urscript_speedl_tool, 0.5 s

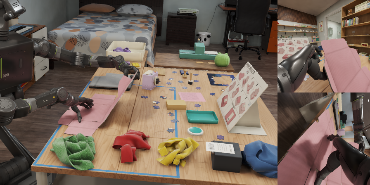R -253 784 1619, 60 80 -5, 15 -5 99, 96, tips 13 -37 105, 21 129 108, 4 130 108, -13 131 105, -31 125 84. L -19 623 1744, 4 59 -80, -73 56 38, 26, tips 15 -18 106, 16 -76 108, 6 -43 74, -10 -41 66, -21 -39 60. Base. Camera 1523, 2 37 93, 100 -4 0

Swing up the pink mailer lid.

speedl(in_tool([0.000, 0.000, -0.001, 0.00, 0.00, 0.00]), a=5) # right
rq_move(0) # right
set_thumb([0.000, 0.000, 0.000]) # right
set_index([0.000, 0.000, 0.000]) # right
set_middle([0.000, 0.000, 0.000]) # right
set_ring([0.000, 0.000, 0.000]) # right
set_little([0.000, 0.000, 0.000]) # right
speedl(in_tool([0.084, 0.052, -0.044, 0.08, -0.04, 0.11]), a=5) # left
rq_move(184) # left
set_thumb([0.002, 0.001, -0.001]) # left
set_index([0.000, 0.000, 0.000]) # left
set_middle([0.000, 0.000, 0.000]) # left
set_ring([0.000, 0.000, 0.000]) # left
set_little([0.000, 0.000, 0.000]) # left
set_base([0.000, 0.000, 0.000])
